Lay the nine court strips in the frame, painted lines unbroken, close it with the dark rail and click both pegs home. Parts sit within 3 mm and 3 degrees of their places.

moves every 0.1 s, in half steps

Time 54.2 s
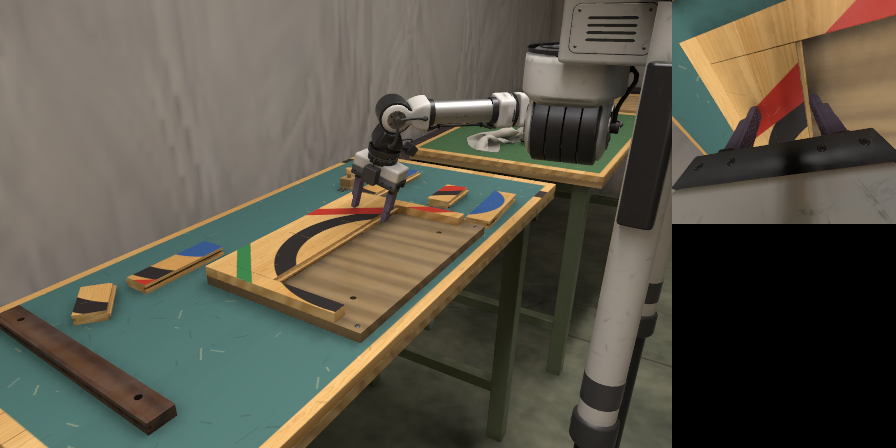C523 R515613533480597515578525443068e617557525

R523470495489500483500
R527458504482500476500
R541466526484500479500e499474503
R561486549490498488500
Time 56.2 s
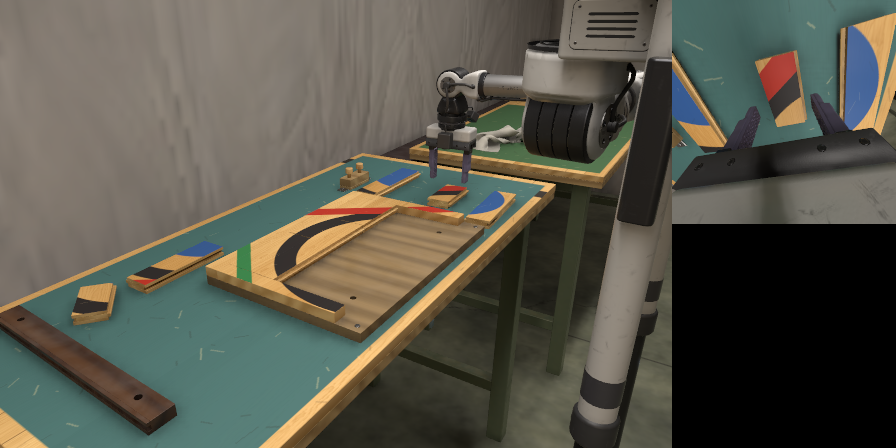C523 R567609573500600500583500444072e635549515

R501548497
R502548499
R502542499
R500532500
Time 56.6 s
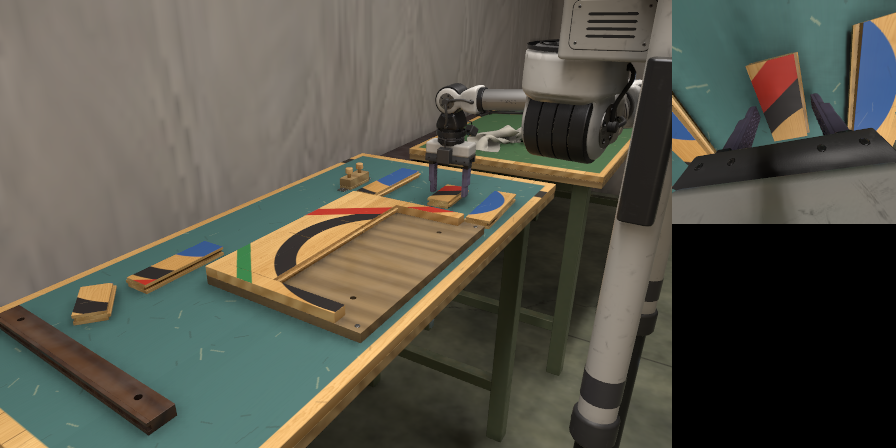C523 R567618573501600500583500444072e635553515

R499520498
hold
hold
hold
R500498500500500500460
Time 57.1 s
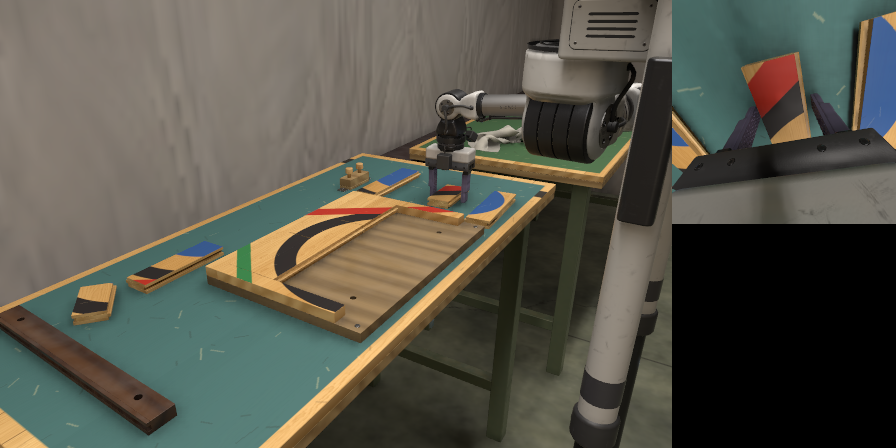C523 R567621573501600500583500444072e635554515

R500500500500500500460
R500500500500500500460
R500500500500500500460
R500500500500500500460
R500500500500500500490
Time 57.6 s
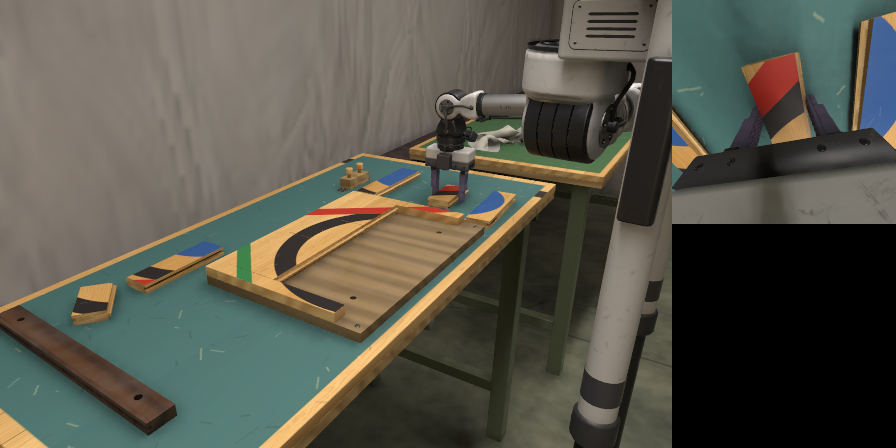C523 R567621573501600500583500444059e635554515

R500492500500500500490
R501476502500500500490
R501456502
R500438500
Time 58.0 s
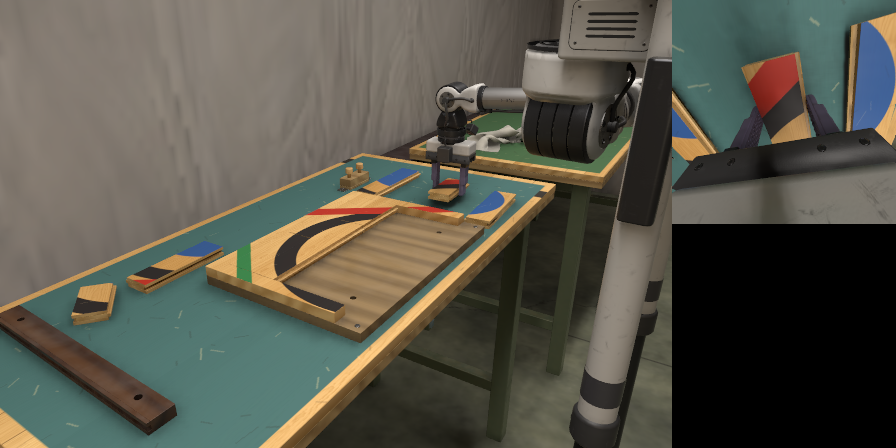C523 R567615573501600500583500444059e635552515

R500434500e503474501
R500446500
R500468500
R500484500
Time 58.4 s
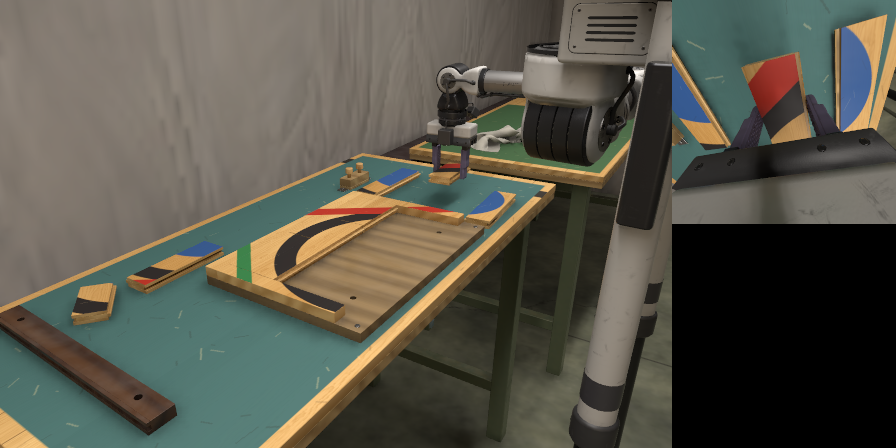C523 R567606573501600500583500444059e635548515

hold
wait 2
B500501500
B499505500
B498511500
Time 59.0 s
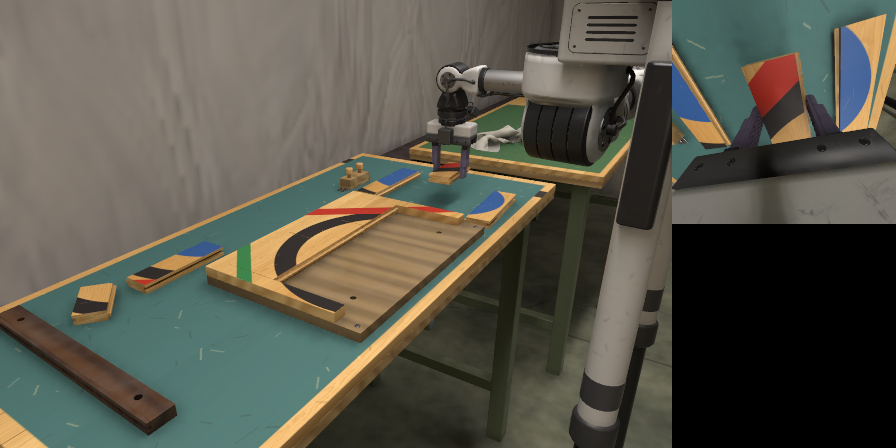C523 R567606572500600500583500444059e635547514

B497518500
B496525500
B494530500
B493534500
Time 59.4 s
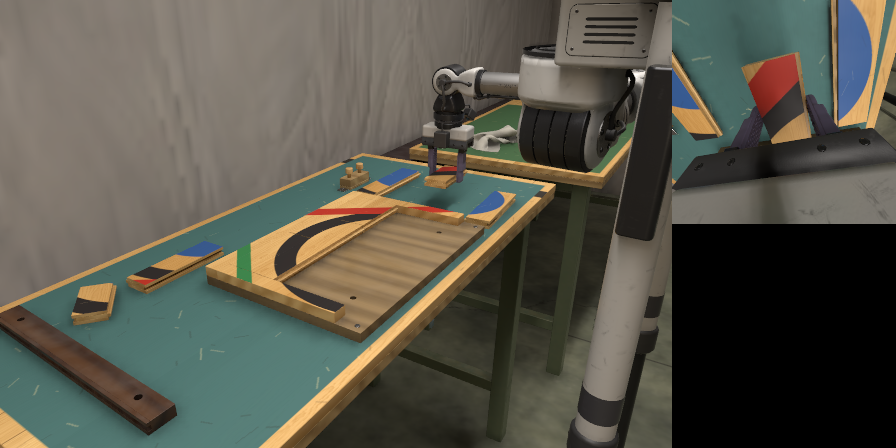C523 R563606564501600500583500444059e631547506

B493538500
B493541500
B493543500
B492545500
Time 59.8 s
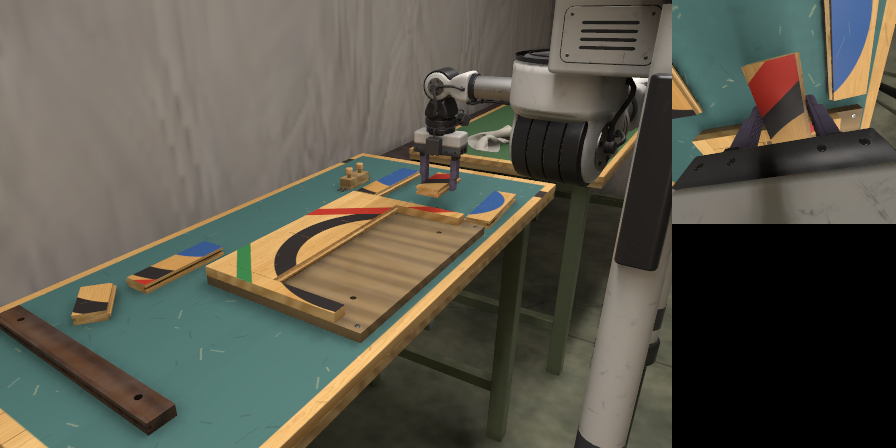C523 R556606549501600500583500444059e624547491

B492545500
B492545501
B492543501
B492541500
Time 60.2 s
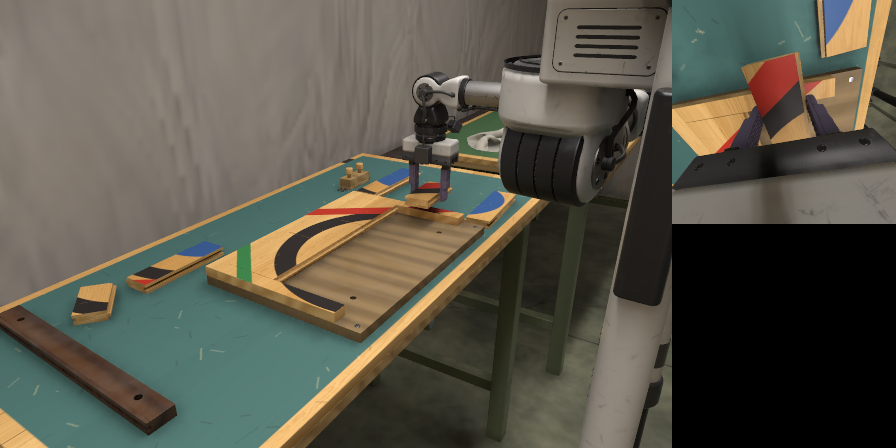C523 R547606533501600500583500444059e616547475

B493537500
B494533500
B495528500
B496523500
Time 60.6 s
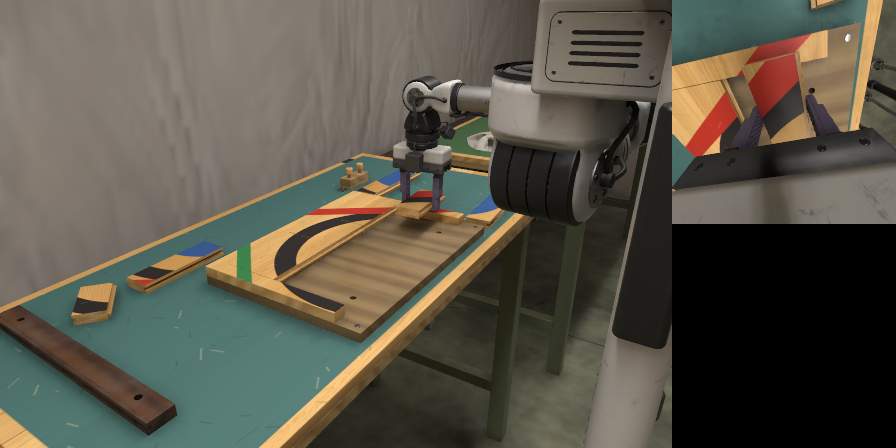C523 R541606520501600500583500444059e610547462

B497517500
B498511500
hold
hold
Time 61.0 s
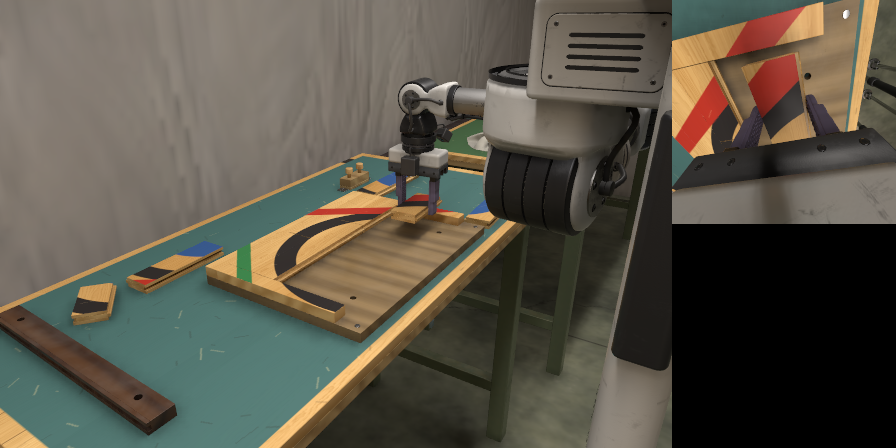C523 R539605515501600500583500444059e608547457

hold
R487504516500502500500
R471506529500504500500
R464516536500506500500
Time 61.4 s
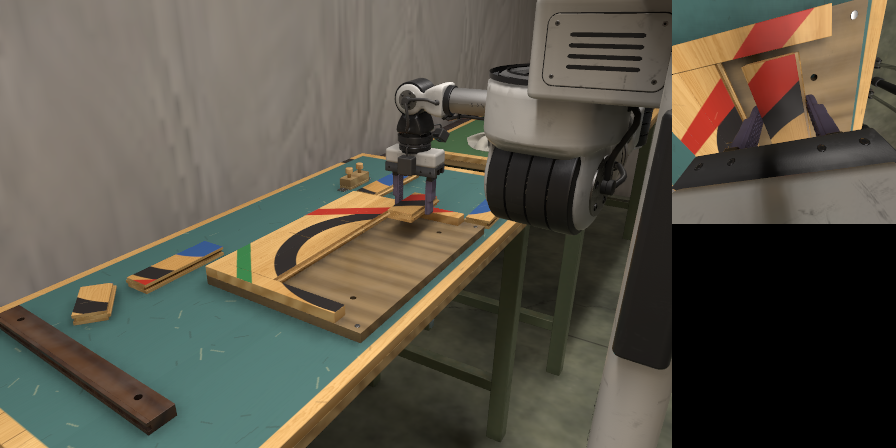C523 R537606518500600500582500443059e605548460

R470520531
R483516518
hold
hold
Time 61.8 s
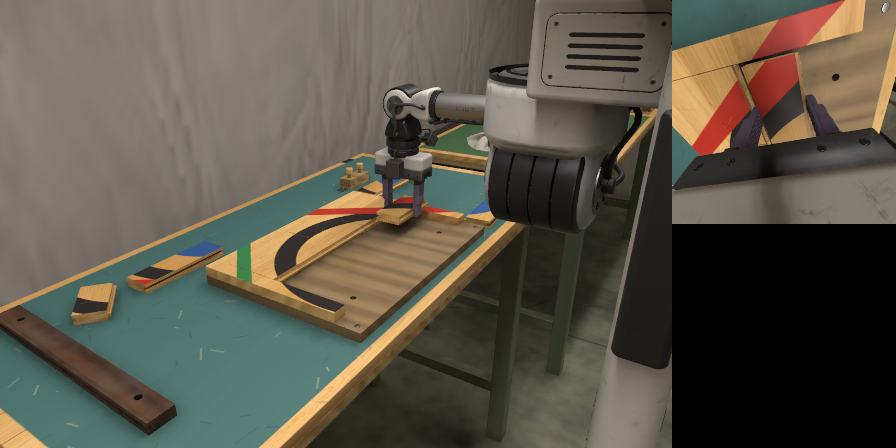C523 R533609522500600500581500441059e600549463

hold
hold
R500510500500502500500
R498520501
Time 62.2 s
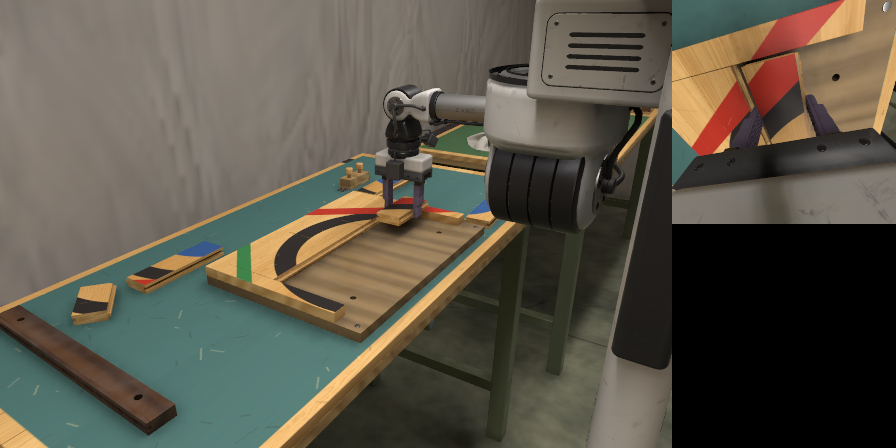C523 R533610522500600500580500441059e600549463

R498530501
R499528503
R502524503
R504516502
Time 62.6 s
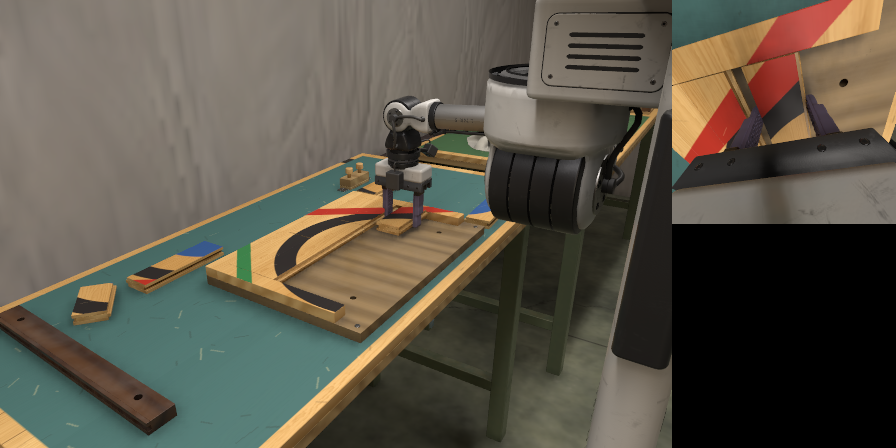C523 R533616523500600500580500440059e599552463

R502508503
R501502502
hold
hold
R501500502500500500510
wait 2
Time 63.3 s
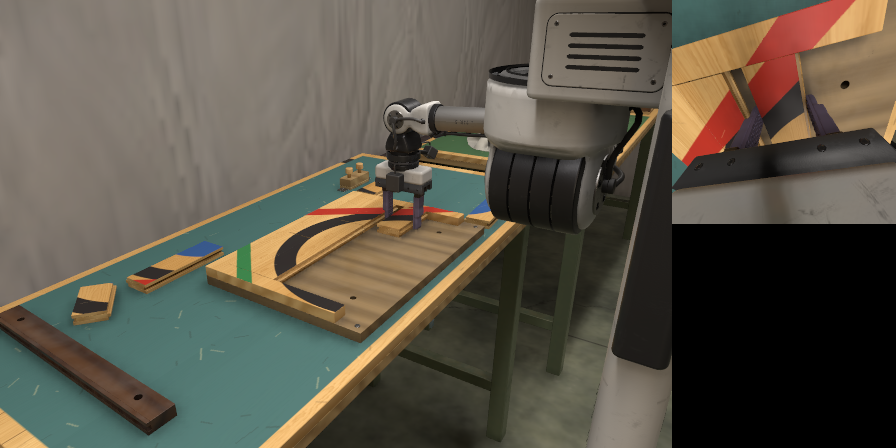C523 R533616523500600500581500441059e599552463

hold
hold
hold
R500498500502500503500
R500496500504500507500
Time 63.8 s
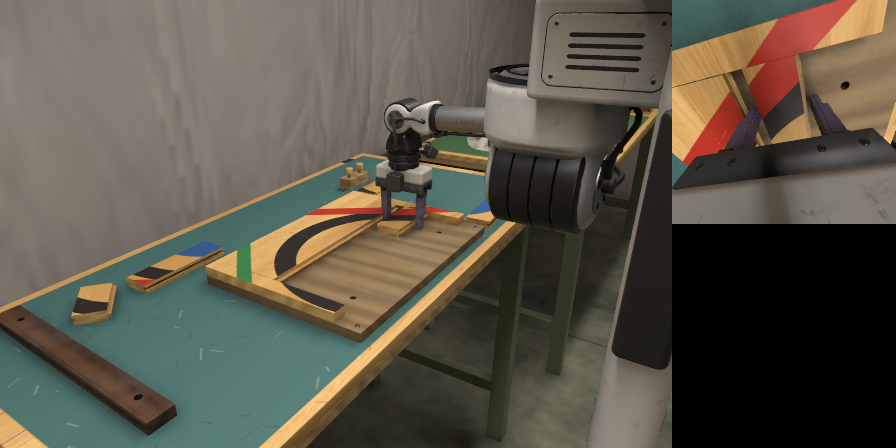C523 R533616523500600500580500441069e600552463

R501494502509500513500
R503490501516500521500
R503488501518500524500
R502488499515500523500
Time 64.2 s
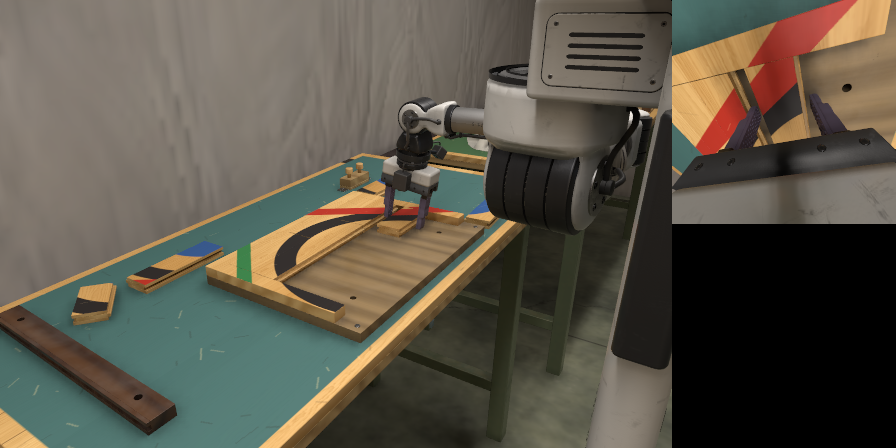C523 R533615523488599510579516441069e607555457

R495492503512500518500
R488496508507500510500
R483498514503500505500
R478500517
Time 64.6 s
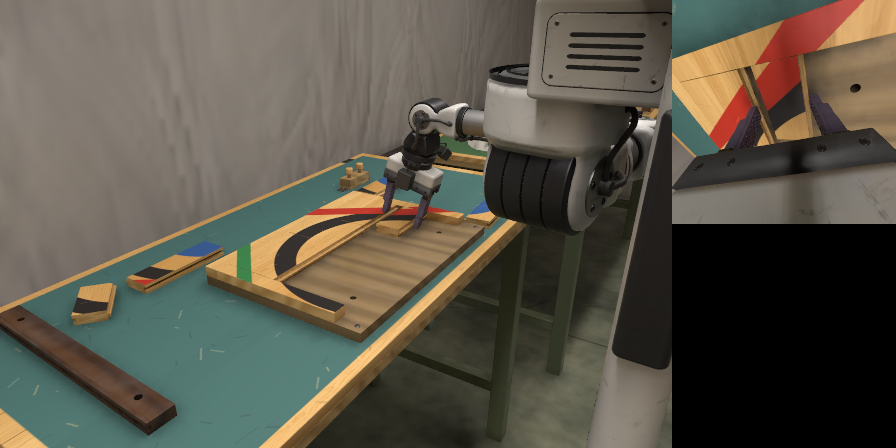C523 R532613525479597515578526443069e610558455

R478500517
R480500513
R487500509
hold
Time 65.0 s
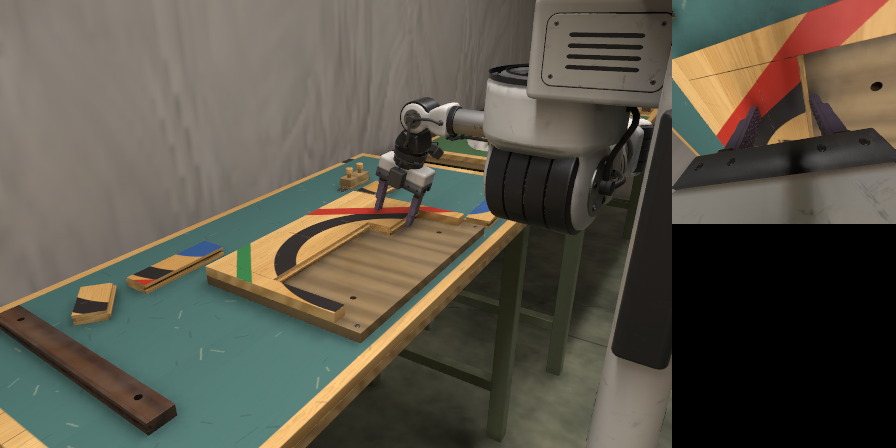C523 R528613527479597515578526443069e606557458

hold
R507492496498500497503
R518482491495500492500
R529466493488500482500
